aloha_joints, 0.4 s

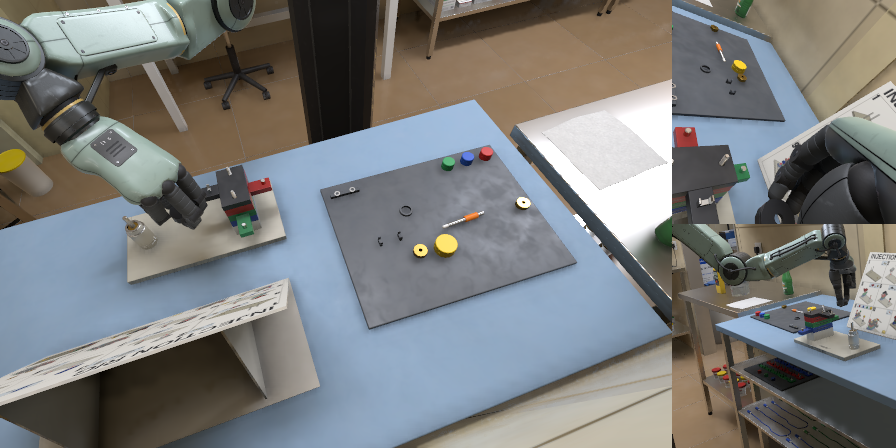R joints 19 38 71 39 -105 -80, 681 -78 153, 1 0 -100, 31 95 1, 30, tips 20 29 149, 31 79 150, 8 78 149, -13 52 67. Torso joints 751. Base. Camera 936 246 600, -51 -14 -85, -20 98 -4
[0.336, 0.658, 1.240, 0.681, -1.839, -1.389, 0.26, 0.020, 0.029, 0.149, 0.031, 0.079, 0.150, 0.008, 0.078, 0.149, -0.013, 0.052, 0.067, 0.751, 0.000, 0.000, 0.000]

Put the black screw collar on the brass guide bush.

[0.462, 0.782, 1.008, 0.664, -1.830, -1.560, 0.13, 0.020, 0.041, 0.147, 0.030, 0.073, 0.149, 0.008, 0.074, 0.148, -0.013, 0.052, 0.067, 0.751, 0.000, 0.000, 0.000]
